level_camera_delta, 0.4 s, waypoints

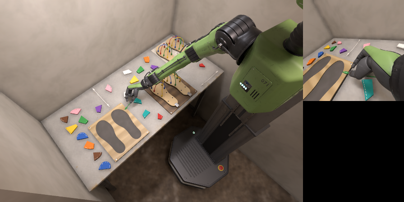R -132 1048 596, -33 68 -65, -85 8 51, 4, tips 15 33 124, 15 60 126, 6 44 74, -10 40 66. Base. Camera 1105, 1 87 49, 100 -1 0

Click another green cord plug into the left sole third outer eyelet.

R493522488501501501501t500500500i500500500m500500499r500500500 B500500500
